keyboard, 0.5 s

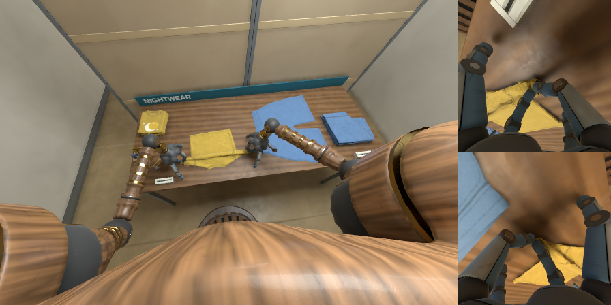R 153 941 487, -27 96 -4, -95 -27 -16, 0, tips 0 -12 176, 115 0 177, 0 5 173, -116 0 177. L -320 939 409, 27 96 5, -95 28 -16, 0, tips 0 8 175, 115 0 177, 0 -11 176, -115 0 177. Base. Camera 970, 0 89 45, 100 0 0

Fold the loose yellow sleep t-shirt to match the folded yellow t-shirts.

R> f2 w1 l2 thumb 0 -4 4 middle 0 6 7 L> f3 j2 thumb 0 10 9 middle -1 -13 13
